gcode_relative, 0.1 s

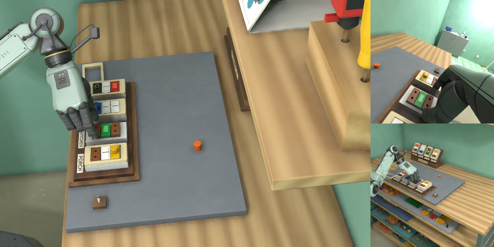R 479 -60 84, 26 -5 -97, -17 -99 0, 26, tips 19 25 149, 20 87 150, 8 52 89, -14 48 79. Camera 460 -1171 1071, 16 72 -68, 96 -26 -5

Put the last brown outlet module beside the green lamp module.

G91 G1 X0.0 Y0.0 Z0.0 A0.0 B0.0 C0.0 S11.7
M100 (thumb) 0.1 3.2 0.0
M100 (index) 0.1 -3.7 0.1
